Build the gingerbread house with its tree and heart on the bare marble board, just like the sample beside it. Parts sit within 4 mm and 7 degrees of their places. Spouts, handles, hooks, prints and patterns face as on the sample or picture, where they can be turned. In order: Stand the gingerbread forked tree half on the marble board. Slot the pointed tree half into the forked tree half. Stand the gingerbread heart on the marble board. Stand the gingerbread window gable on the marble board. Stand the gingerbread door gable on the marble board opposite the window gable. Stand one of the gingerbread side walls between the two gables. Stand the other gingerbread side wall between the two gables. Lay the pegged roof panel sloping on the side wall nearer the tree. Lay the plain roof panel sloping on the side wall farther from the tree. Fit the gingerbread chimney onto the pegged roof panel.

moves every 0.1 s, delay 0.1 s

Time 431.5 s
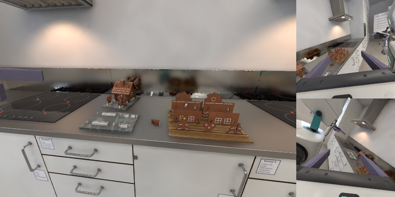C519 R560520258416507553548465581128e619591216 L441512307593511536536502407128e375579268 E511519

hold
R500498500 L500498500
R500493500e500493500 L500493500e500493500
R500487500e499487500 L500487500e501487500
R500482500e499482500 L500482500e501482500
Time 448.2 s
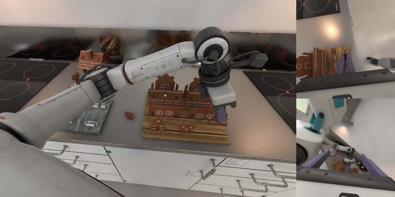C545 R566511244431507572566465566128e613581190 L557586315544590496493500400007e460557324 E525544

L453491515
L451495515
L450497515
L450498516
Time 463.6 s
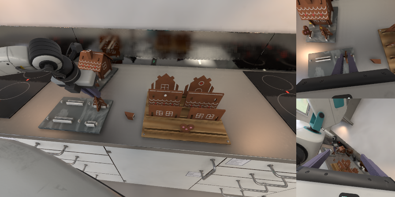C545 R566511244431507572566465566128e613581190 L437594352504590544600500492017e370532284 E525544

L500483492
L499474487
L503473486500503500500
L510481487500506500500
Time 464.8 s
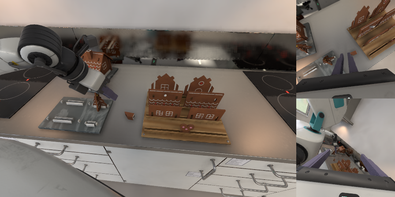C545 R566511244431507572566465566128e613581190 L463584338527588539586497448017e374539291 E525544

L536503489501518498500e517517520
L535503489502518498500
L535503488502518498500
L535504487501518498500
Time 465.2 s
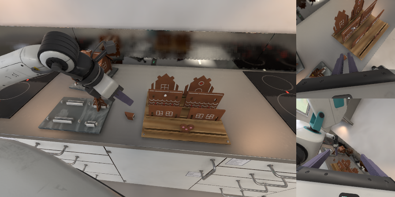C545 R566511244431507572566465566128e613581190 L479586333539586532568497427017e381548300 E525544

L535504488501518498500
L535504488501518499500
L535504488501518499500
L535504488501518498500
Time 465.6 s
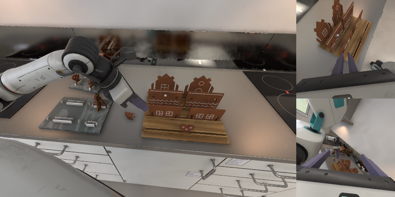C545 R566511244431507572566465566128e613581190 L495588327548585521545497411017e391556309 E525544

L535503488502518497500
L535503487502518498500
L534503487501518498500
L534504487501518498500
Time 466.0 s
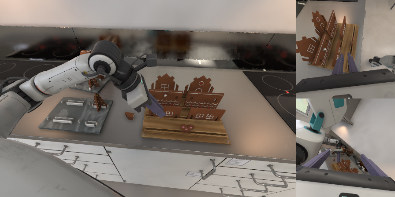C545 R566511244431507572566465566128e613581190 L511590322554584509518498402017e404563315 E525544

L531505488501516498500
L528506490501514499500
L522508493501510499500
L515509496500505499500
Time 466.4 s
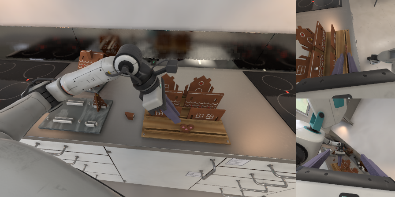C545 R566511244431507572566465566128e613581190 L524592317556583496495499400017e416567319 E525544

L509508499
L504505500
L501503500
hold
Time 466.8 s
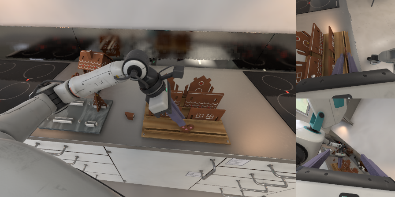C545 R566511244431507572566465566128e613581190 L527595317556582495492499400017e420569319 E525544

hold
L500500500
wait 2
L503505499
L507510499
L512516499501500500500
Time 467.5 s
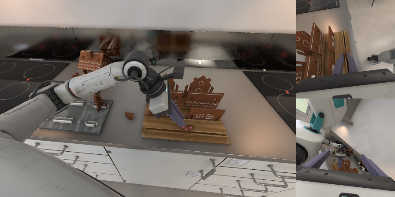C545 R566511244431507572566465566128e613581190 L528596317556582495492499400017e420569319 E525544

L514519498
L512517498
L508512499
L505507500
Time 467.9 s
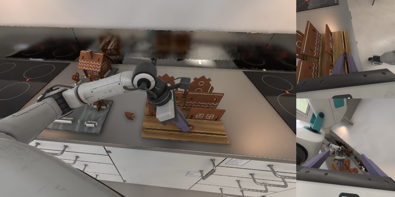C545 R566511244431507572566465566128e613581190 L533603316556583495492500400017e424573319 E525544

L503503500
L501502500
hold
hold
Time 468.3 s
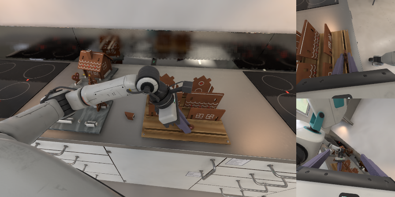C545 R566511244431507572566465566128e613581190 L534606316556583496492500400017e425574318 E525544

L500499500500500500491
hold
hold
hold
hold
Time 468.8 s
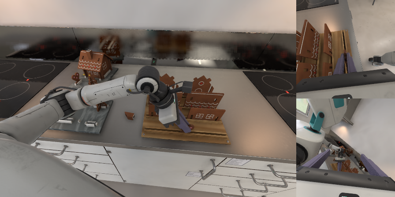C545 R566511244431507572566465566128e613581190 L534606316556583496492500400006e425574318 E525544

hold
L500499500
L500495500
L499489500
L497484500
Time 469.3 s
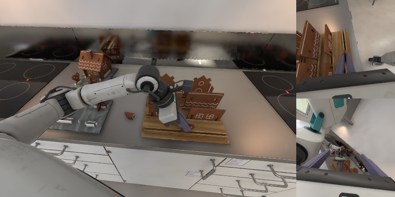C545 R566511244431507572566465566128e613581190 L534604316556583496492500400007e426574318 E525544

L493482501
L481487502
L468493503
L457496504
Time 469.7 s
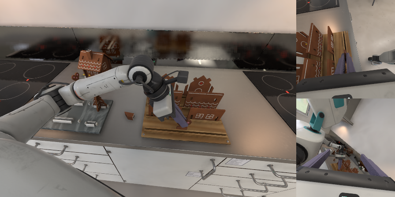C545 R566511244431507572566465566128e612581190 L528598316556583496492500400007e422570319 E525544

L451497505
L448497505
L448497505
L448497505
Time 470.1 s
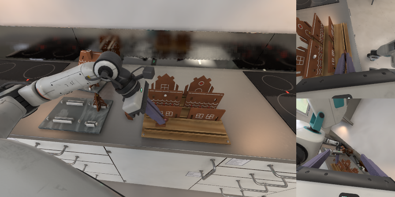C545 R566511244431507572566465567128e613581190 L507596318557582496492500400007e401565312 E525544

L448497505
L448497505
L448497505
L448497505
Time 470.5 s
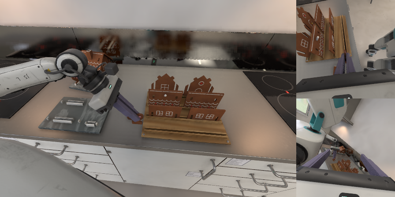C545 R566511244431507572566465567128e613581190 L484594320557582495492500400007e379549297 E525544

L448497505e479439456
L447496505e488450458
L447496505e493463462
L448497505e496474467
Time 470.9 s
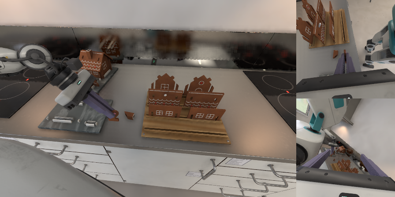C545 R566510244431507572566465567128e613581189 L460592323557582496493500400007e369523278 E525545

L451498505
L458500504
L467504503
L481510502
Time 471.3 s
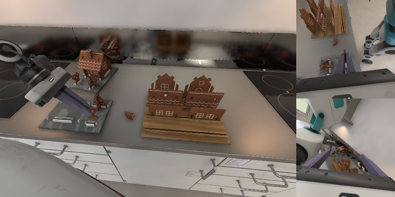C545 R566510244431507572566465566128e613581190 L440591324558582496493500400007e367515265 E525544

L492512501
L497510500
L499506500
hold
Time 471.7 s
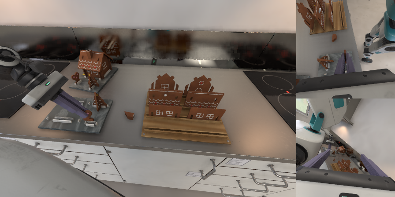C545 R566510244431507572566465566128e613581189 L437596324557582495492500400007e367515264 E525544

hold
hold
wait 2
L500505500501500500500
L499510501
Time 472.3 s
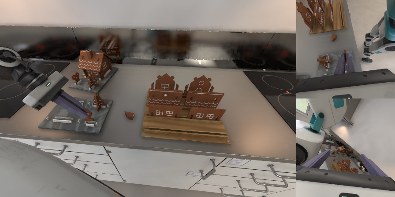C545 R566510244431507572566465566128e613581189 L437596325557582496493500400007e367515265 E525544

L499511500
L499511500
L500510500
L500508500
